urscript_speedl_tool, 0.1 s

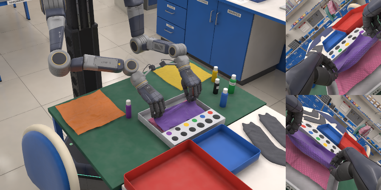R 70 894 1135, 16 98 -14, 68 -21 -70, 0, tips 17 45 121, 21 59 124, 4 59 124, -12 56 122, -28 58 109. L 221 895 1246, 7 98 -19, -45 21 87, 0, tips 16 -43 123, 21 -57 125, 4 -57 124, -12 -52 122, -28 -54 109. Base. Camera 958, 0 57 82, 100 0 0

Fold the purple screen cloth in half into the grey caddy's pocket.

speedl(in_tool([0.013, -0.071, 0.018, 0.00, 0.00, 0.00]), a=5) # right
rq_move(255) # right
set_thumb([0.000, 0.000, 0.000]) # right
set_index([0.000, 0.000, 0.000]) # right
set_middle([0.000, 0.000, 0.000]) # right
set_ring([0.000, 0.000, 0.000]) # right
set_little([0.000, 0.000, 0.000]) # right
speedl(in_tool([0.014, 0.066, 0.020, 0.00, 0.00, 0.00]), a=5) # left
rq_move(255) # left
set_thumb([0.000, 0.000, 0.000]) # left
set_index([0.000, 0.000, 0.000]) # left
set_middle([0.000, 0.000, 0.000]) # left
set_ring([0.000, 0.000, 0.000]) # left
set_little([0.000, 0.000, 0.000]) # left
set_base([0.000, 0.000, 0.00])
